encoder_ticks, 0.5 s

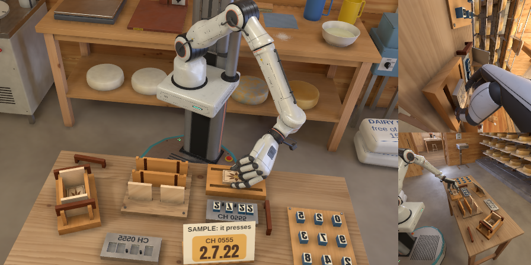R joints -67 41 97 -91 79 49, 476 407 43, 29 -70 -65, 93 38 0, 35, tips 21 28 176, 21 106 178, 9 64 89, -14 61 79, -31 59 72. Torso joints 520. Base. Camera 1403 645 1074, -69 -30 -66, -44 90 6
1287,2519,3147,1017,2950,2601,35,21,28,176,21,106,178,9,64,89,-14,61,79,-31,59,72,520,0,0,2048

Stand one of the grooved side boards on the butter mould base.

1288,2480,3151,1025,2967,2559,43,21,22,176,21,110,178,9,63,98,-14,59,86,-30,57,77,521,0,0,2048
